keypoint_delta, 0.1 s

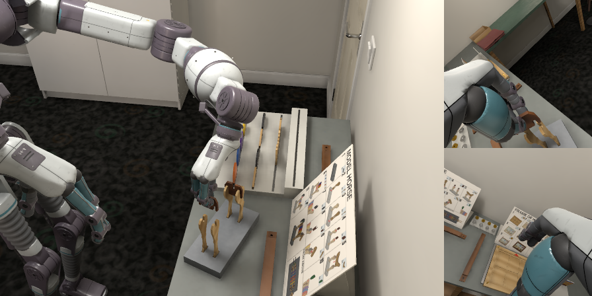R -279 621 549, 0 100 0, 95 0 -30, 119, tips 21 -14 152, 30 130 154, 6 130 155. L -52 921 886, -2 100 -3, 47 4 88, 0, tips 21 -49 153, 34 -69 155, 8 -69 154. Base. Camera 1152, -1 65 76, 100 2 0

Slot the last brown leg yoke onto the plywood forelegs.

R499499501502500501502499501t500500500i500500500 L499523488502500500501500500t503472488i497515494m499514493 B500500500
